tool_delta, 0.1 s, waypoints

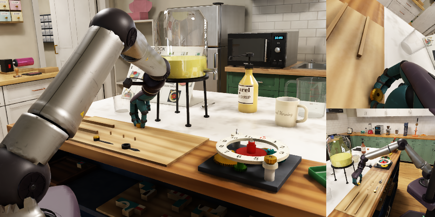R -96 335 1102, 0 100 0, -57 0 82, 20, tips 15 28 124, 23 64 125, 7 62 125, -10 40 64, -21 39 58. Base. Camera 359, -1 25 97, 100 3 0

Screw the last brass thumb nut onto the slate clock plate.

R500500485500500500485t501509498i500497500m500495498r500500497l501501497 B500500500
